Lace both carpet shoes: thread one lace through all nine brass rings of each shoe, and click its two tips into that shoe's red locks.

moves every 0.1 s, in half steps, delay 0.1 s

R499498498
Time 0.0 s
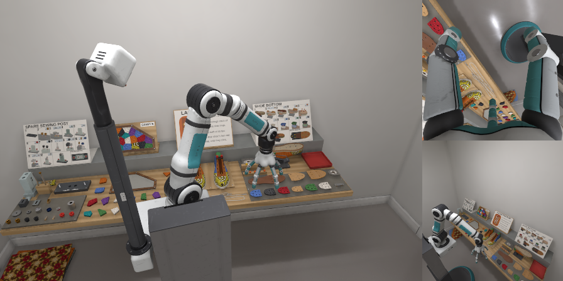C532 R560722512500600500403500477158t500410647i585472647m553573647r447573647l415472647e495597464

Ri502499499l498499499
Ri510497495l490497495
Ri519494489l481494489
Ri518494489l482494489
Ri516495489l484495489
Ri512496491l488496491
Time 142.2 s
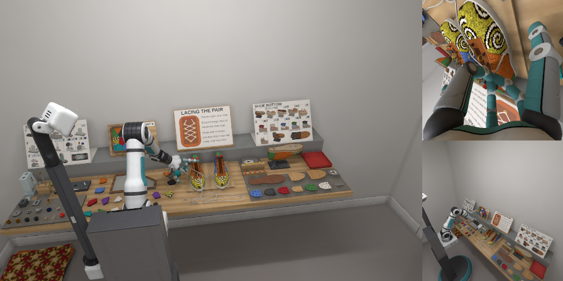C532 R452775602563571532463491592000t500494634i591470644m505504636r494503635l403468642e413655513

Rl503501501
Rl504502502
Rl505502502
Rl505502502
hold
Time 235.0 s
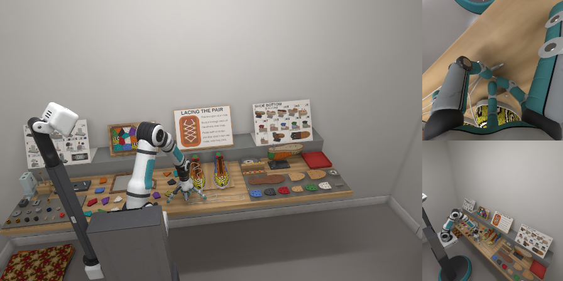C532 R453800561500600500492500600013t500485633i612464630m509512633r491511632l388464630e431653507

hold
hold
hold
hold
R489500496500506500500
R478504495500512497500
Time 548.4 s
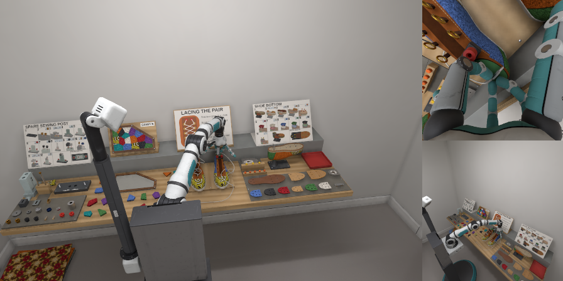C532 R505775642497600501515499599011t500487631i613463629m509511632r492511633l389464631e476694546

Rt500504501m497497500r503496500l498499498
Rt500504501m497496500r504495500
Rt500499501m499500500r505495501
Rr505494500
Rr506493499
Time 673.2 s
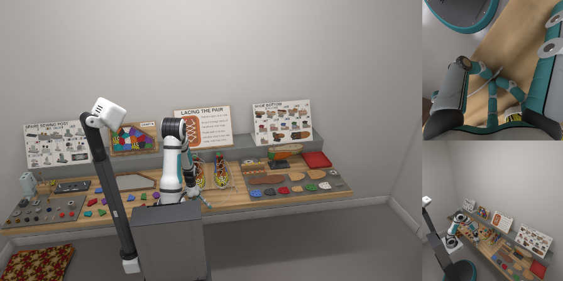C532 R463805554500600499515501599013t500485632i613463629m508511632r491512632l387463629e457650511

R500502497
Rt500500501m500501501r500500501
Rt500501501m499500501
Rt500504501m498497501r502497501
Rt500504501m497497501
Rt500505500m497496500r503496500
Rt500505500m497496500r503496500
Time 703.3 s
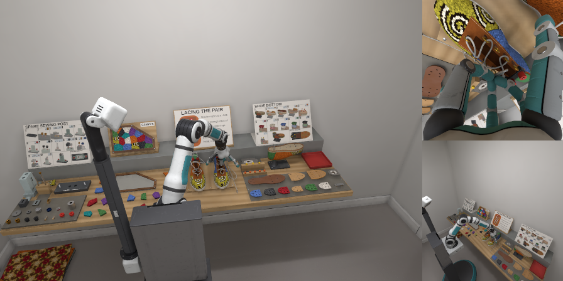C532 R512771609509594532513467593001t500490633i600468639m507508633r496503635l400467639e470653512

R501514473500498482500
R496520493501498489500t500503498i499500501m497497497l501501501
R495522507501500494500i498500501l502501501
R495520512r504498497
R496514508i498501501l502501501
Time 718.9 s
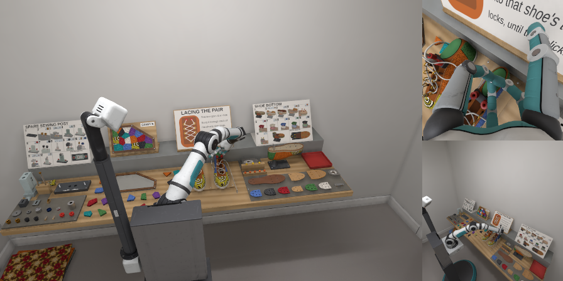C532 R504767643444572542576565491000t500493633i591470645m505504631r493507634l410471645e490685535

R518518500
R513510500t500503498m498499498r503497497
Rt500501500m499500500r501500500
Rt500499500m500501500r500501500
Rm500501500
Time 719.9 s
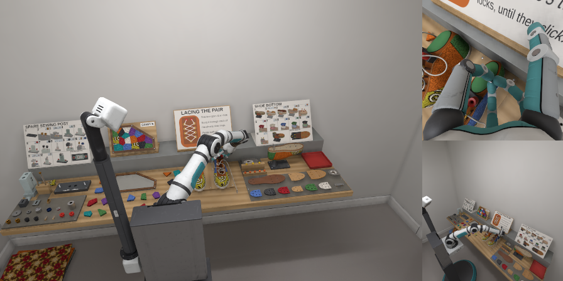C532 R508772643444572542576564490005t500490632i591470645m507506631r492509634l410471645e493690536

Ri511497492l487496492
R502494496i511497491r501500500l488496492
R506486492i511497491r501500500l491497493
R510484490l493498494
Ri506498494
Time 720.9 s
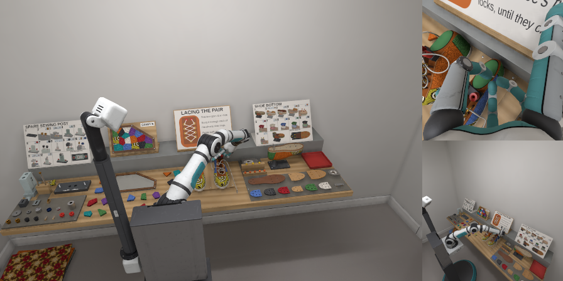C532 R510770642444572542576564490013t500486632i610464632m509511632r491512633l392465633e493689535

R497496497
hold
R496496498
hold
hold
R501484494500502500500
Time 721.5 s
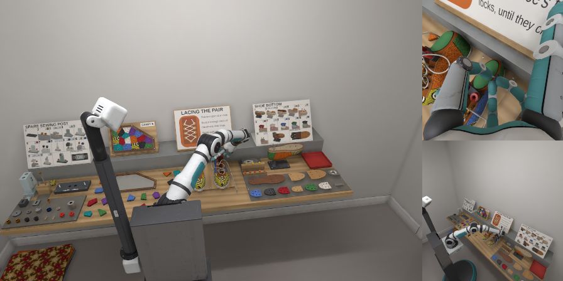C532 R509770642444572542576564490013t500486632i612464630m509511632r491512633l392465633e493688535

R502472493497504500500
R501474494490510498500
R496486495482518497500
R493492498472530497500
R492494496464540494500
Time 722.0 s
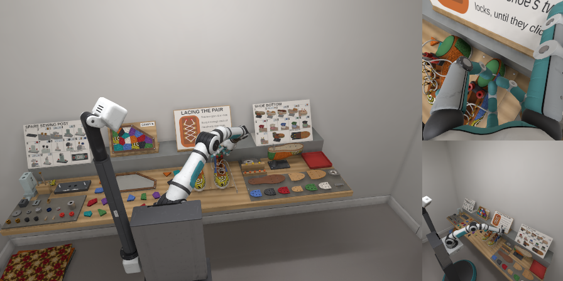C532 R509766641451578540574561471013t500486632i612464630m509511632r491512633l392465633e490683534

R491494495461548491500
R488496495461550488500
R488498495467544488500
R489500496475536489500
R492498496482526491500
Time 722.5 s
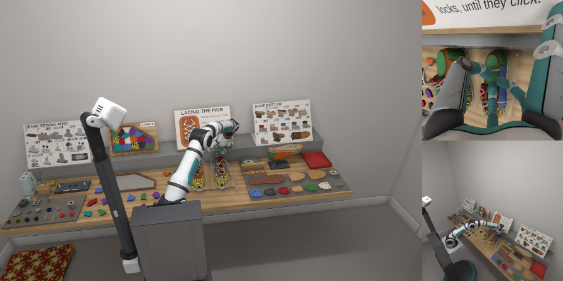C532 R508766640473592528557539428013t500486632i612464630m509511632r491512633l392465633e482678535

R492498496486520493500
R492500496485522492500
R489502496481528487500
R486504499475540482500
R482506500472548479500
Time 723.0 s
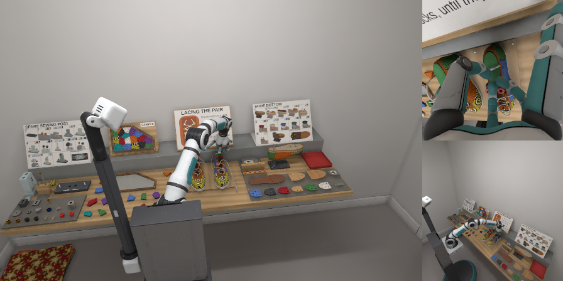C532 R506767640488598517539520410013t500486632i612464630m509511632r491512633l392465633e477679537

R483506501474548475500
R486506501475544474500
R487506500481536477500
R490508500486526483500
R494510499491516489500
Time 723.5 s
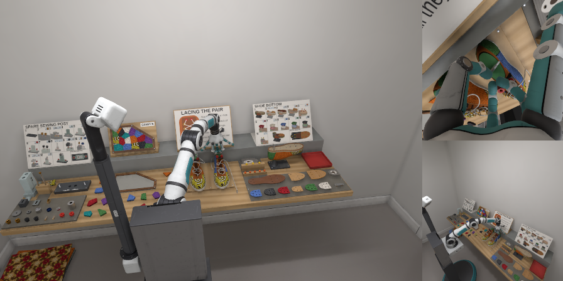C532 R503769640511599497505497400013t500486632i612464630m509511632r491512633l392465633e470687545

R497512497
R497508497500502497500
hold
hold
hold
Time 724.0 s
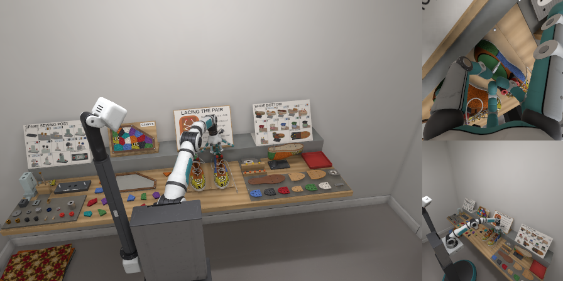C532 R502771640514599496501495400013t500486632i612464630m509511632r491512633l392465633e469689546

hold
R500488497
R500478497498498501500
R500476497498494504500
R499482498501490507500
R499484498501490507500
R500488497501490507500
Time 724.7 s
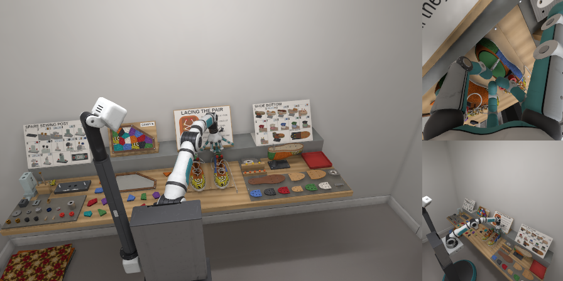C532 R502767640511599496506495400013t500486632i612464630m509511632r491512633l392465633e470688545

R500504497499492506500
R500518497
R499524498
R500522497
hold
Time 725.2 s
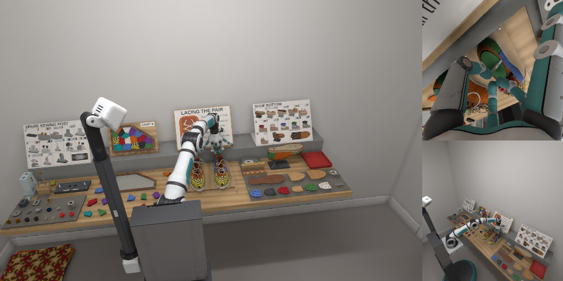C532 R502770640508600496511495401013t500486632i612464630m509511632r491512633l392465633e471689546

R500502497
hold
hold
hold
R503508497
R503516497
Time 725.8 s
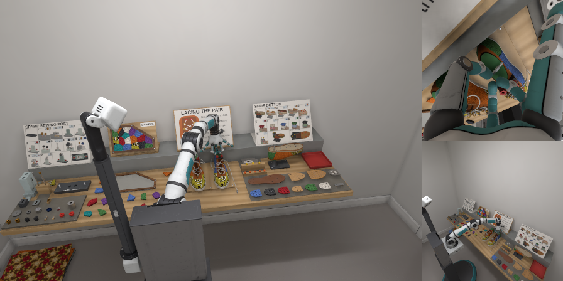C532 R502772640508600496511495401013t500486632i612464630m509511632r491512633l392465633e471690546

R503520497
R502514499
R500506497
Rm500501501
hold
Rt500501500i501500499m499500501r501499500l495498496
Rt500505500m497497501r503496500
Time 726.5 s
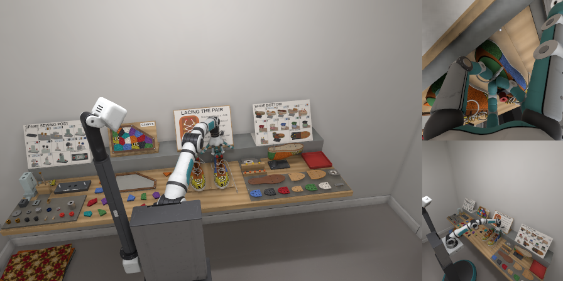C532 R503775640508600496511495401012t500486632i612464630m509511632r492511633l392465633e471691546

hold
Rt500505500i502499498m497497501r503496500
R499502498m497497500r503496500
Rt500499500m499501500r504495501
Rr505494501
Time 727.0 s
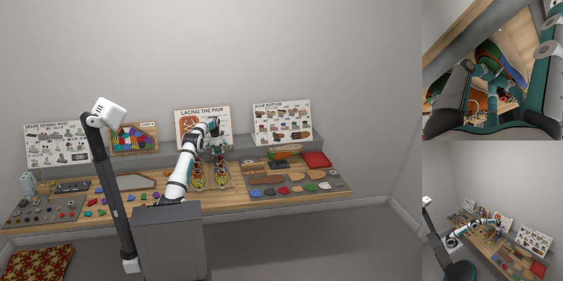C532 R503775640508600496511495401004t500490633i612464630m507508633r494507634l387463629e471691546

Rr505494500
hold
Rt500502498m498499499r502500499
Rt500505496i498501501m497497497r502499497l503501503
Rt500506496i494502505m496497497r503498497l506502505
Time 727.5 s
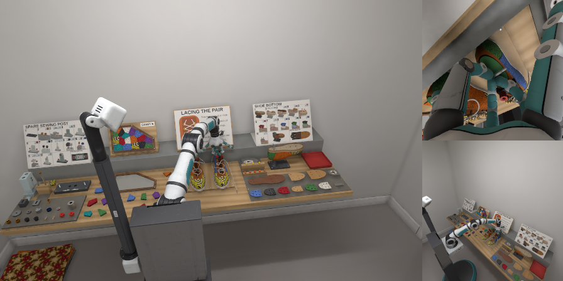C532 R502775640508600496511495401003t500488633i612464630m508509633r496503634l387463629e471691546

R502502499i492502507l506502505
R500492497i494502505l506502505
R500482497i497501503l506502505
R500474497t500503498r503498498l506502505
R500472497t500502499i500500499m499499499r502499499l506502504
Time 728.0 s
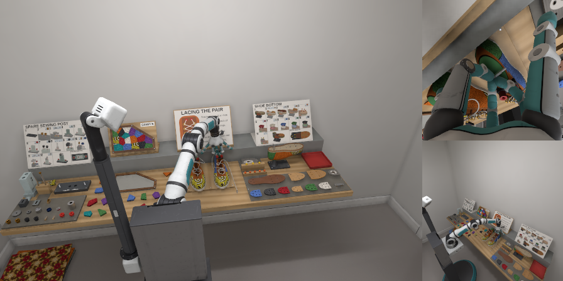C532 R502774640508600496511495401000t500490632i602467638m506508632r497503633l395466636e471691546

R500474497i501500499l503501502
R500476497i499500500
hold
R499494498i499500500l499500499
Ri501500500
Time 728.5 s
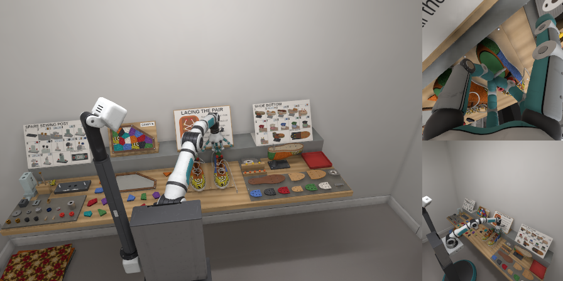C532 R503768640508600496511495401001t500490633i600467639m507509633r496503634l400467639e471689545

hold
R500498497i501500500
R500496497
R501488492503498500500i501500499
R500482484507492502500l499500500
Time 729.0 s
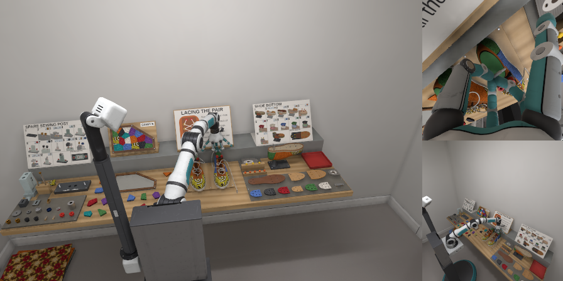C532 R503768640508600496511495401002t500490633i601467639m507509633r496503634l399467639e471689545

R502482467511484504500
R503490453515476506500i499500500
R501494442521474506500i499500500
R503498438524476506500l500500499
R501498448521482506500t500503497i499500501m497498498r503498498
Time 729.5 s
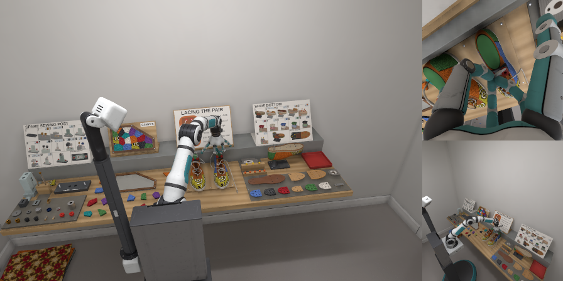C532 R503765628502599513531512406002t500490633i601467638m507509633r496503634l399467639e471667530

R501500460515490506500i497501502m497497498l502500501
R500504466512492505500i496502503l505501503
R502504459514492504500t500502499i498501502m498498499r502499499l503501502
R502506449513494503500i501500500l501500500
R500508440513494503500i502499499l498499499
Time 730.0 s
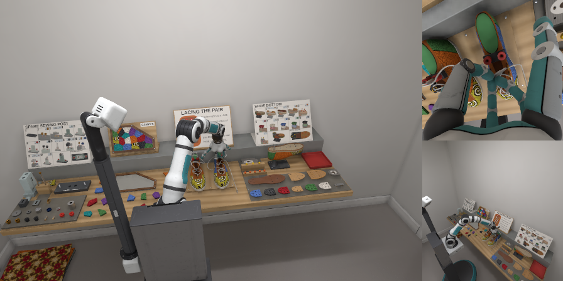C532 R503767618497596527538526411002t500490633i599468640m507509633r496503634l402468640e471657518

R499512446511494501500i502499498r503498499l497499499
R500512459507496499500l498499499
R502516480t500503498l499500499
R502522499
R502522509500500500500
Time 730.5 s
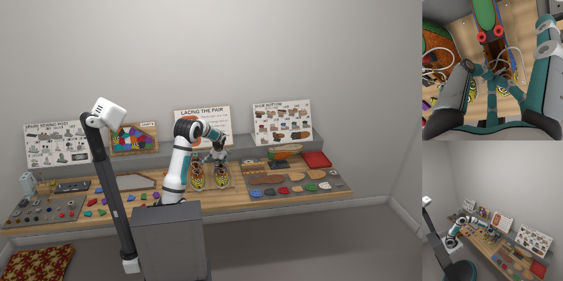C532 R503771610496595532541531414002t500490633i601467639m508509633r496503635l399467639e471654514

R502518512i501500500
R501508507
R500502503
hold
hold
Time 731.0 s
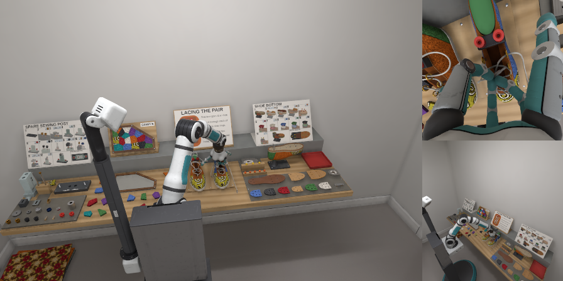C532 R503774612496595532541531414002t500490633i602467638m508509633r496503635l399467638e472656516

R500498497
hold
hold
R500500497503502497500
R502502496503506495500
R503502497503506495500m497498498
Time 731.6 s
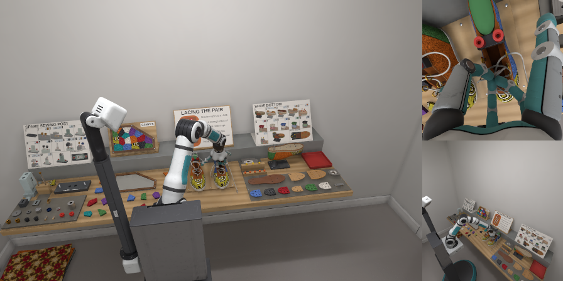C532 R504774612498594533540531414002t500490633i602467638m508509633r496503635l399467638e471655515

R507502502502506496500
R510502502500504497500
R510502502500504497500
hold
hold
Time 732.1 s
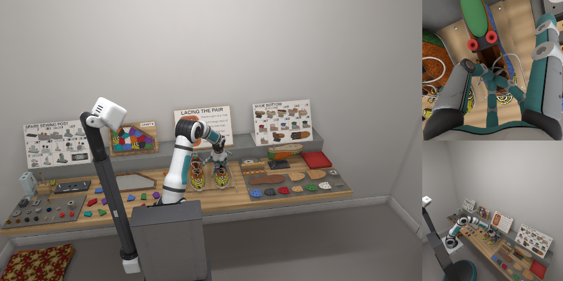C532 R506775613502594534537531412001t500490633i602467638m507509633r496503635l399467638e471656516

hold
hold
hold
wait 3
R502500499500504497500
R503502500502508493500
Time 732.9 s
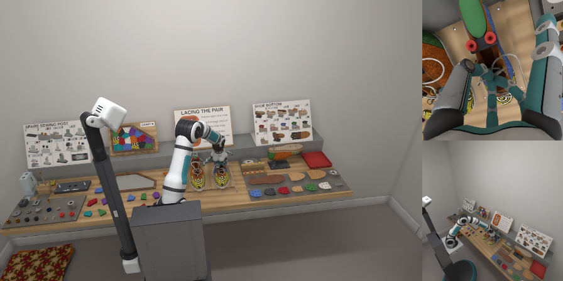C532 R506775613502594534537531412001t500490633i602467638m507509633r496503635l399467638e471656516

R503502503501510492500
R503502503501512492500
R503502503502512493500
R503500500502510493500
R504500499501510492500
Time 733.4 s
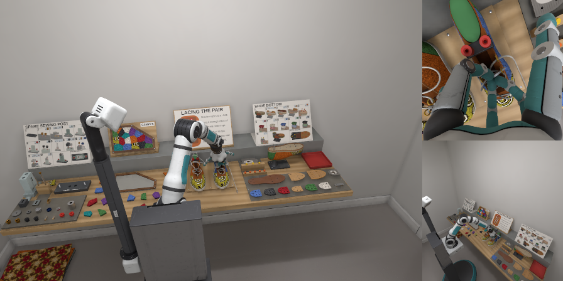C532 R507776614512593534530529409001t500490633i602467638m507509633r496503635l399467638e469656517

R503500500501510492500
R503502500501510492500
R504500502501510492500
R507500502502510493500
R507500502502510493500
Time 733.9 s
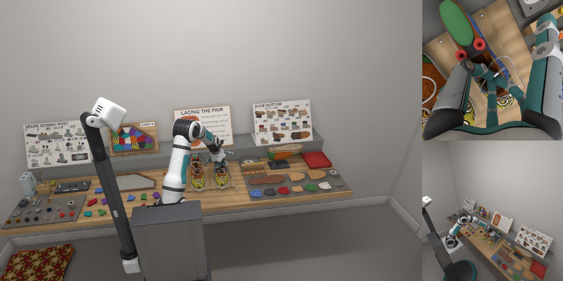C532 R508777614522592533523528407001t500490633i602467638m507509633r496503635l399467638e468656518

hold
hold
R502498499r503498498
Rt500504497i499500500l502501501
Ri498500501l503501502
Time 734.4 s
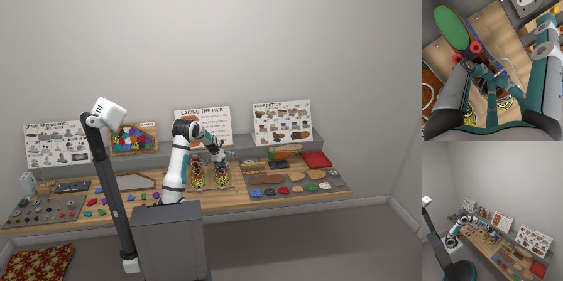C532 R509777615526591533521528406001t500490633i601467639m507509633r496503635l399467638e467657519

Ri498501501m497497498l503501502
R502498499i497501502
R503498500i497501502l502501501
hold
Rm498497497r504497497l501500501
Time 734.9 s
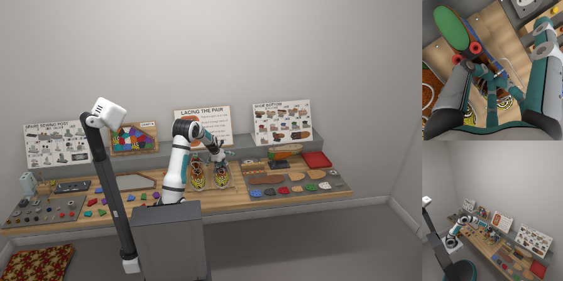C532 R509777615526591533521528406001t500490633i598468641m506509633r496503635l403469641e467657519

R502500499t500504497i498501501m498496497l502500501
Ri497501502l503501502
Ri499500501m498497497l501500501
Rt500500498i507498495m499499498r500502498l493498496
Rt500497499i512496491m501502499r497508498l487496491
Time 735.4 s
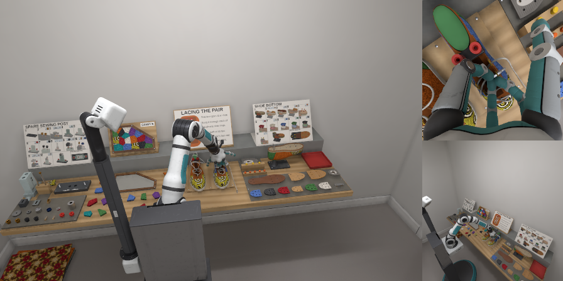C532 R509777615526591533521528406001t500490633i597469641m506509633r496503634l403468641e467657519

Rt500495500i512496491m502503500r495509498l488496491
Ri510497492r496509498l489496491
Ri507498495r498505500
R500492497i505498496r499502501
R500480497500498503500r500500501
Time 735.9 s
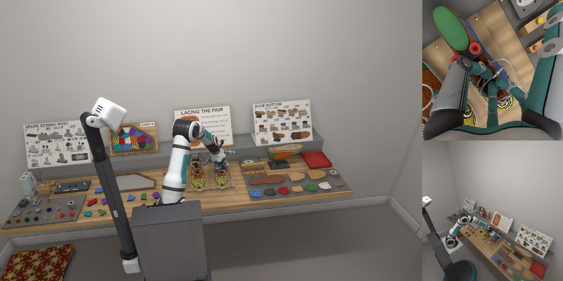C532 R509777615526591533521528406013t500485633i612464630m508512632r491512632l388463630e467657519

R505476496501496507500m502500500l499500499
R509480492500492516500m501500500
R512486490501486523500
R515488490503482529500
R516490492504480533500
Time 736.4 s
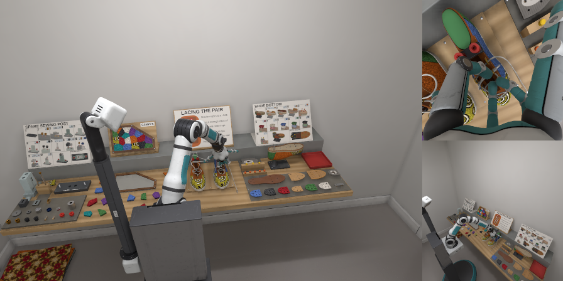C532 R511772613508593535525532409014t500485633i613463629m509512633r491512633l387463629e472655515

R516492494504480533500
R515496496506480532500
R510498497505482527500
R509498498504486520500
R507498499504488520500
